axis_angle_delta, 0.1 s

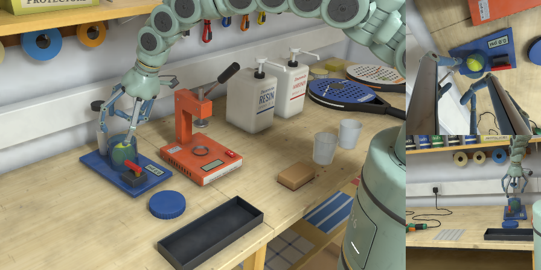R 687 -275 149, 38 -15 -91, 37 93 0, 94, tips 0 -54 191, -33 11 144, 31 43 191, -31 43 191, -62 -20 192. Camera 422 599 638, 5 -87 -49, -100 -7 1

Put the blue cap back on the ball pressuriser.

position: -2.7 3.4 -0.7; rotation: 0.02 -0.32 0.95 1.6; gripper: 9.5; thumb: 0.0 -0.1 0.1; index: 0.0 0.0 0.0; middle: 0.0 0.0 0.0; ring: 0.0 0.0 0.0; little: 0.0 0.0 0.0
